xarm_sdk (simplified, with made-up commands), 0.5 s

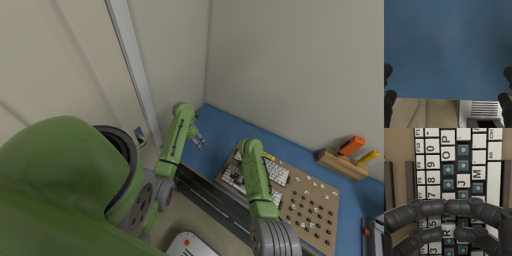R 510 -9 31, 0 -23 -97, -100 0 0, 0, tips 18 -9 128, 18 5 127, -18 14 131, -18 -14 131. L 489 333 133, 21 0 -98, 0 -100 0, 126, tips 18 74 147, 18 -74 147, -18 -74 147, -18 74 147. Base. Camera 97 47 791, 53 38 -76, 58 -81 0
right.set_servo_cartesian([509.8, -9.4, 31.0, 180.0, -13.1, -89.9])
right.set_gripper_position(0)
right.move_thumb(18.4, -8.7, 127.7)
right.move_index(18.4, 4.5, 126.7)
right.move_middle(-18.4, 13.8, 131.0)
right.move_ring(-18.4, -13.5, 131.1)
left.set_servo_cartesian([489.0, 332.6, 133.3, 180.0, -11.9, 0.0])
left.set_gripper_position(850)
left.move_thumb(18.4, 74.0, 146.6)
left.move_index(18.4, -74.0, 146.6)
left.move_middle(-18.4, -74.0, 146.6)
left.move_ring(-18.4, 74.1, 146.5)
base.move(0.0, 0.0, 0.0)

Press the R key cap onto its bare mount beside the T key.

right.set_servo_cartesian([508.8, -9.6, 24.6, 179.9, -13.2, -89.9])
right.move_thumb(18.4, -8.5, 127.9)
right.move_index(18.4, 3.5, 126.6)
right.move_middle(-18.4, 5.8, 126.0)
right.move_ring(-18.4, -5.6, 126.2)
left.set_servo_cartesian([488.6, 332.6, 133.5, 180.0, -11.9, 0.0])
base.move(0.0, 0.1, 0.0)
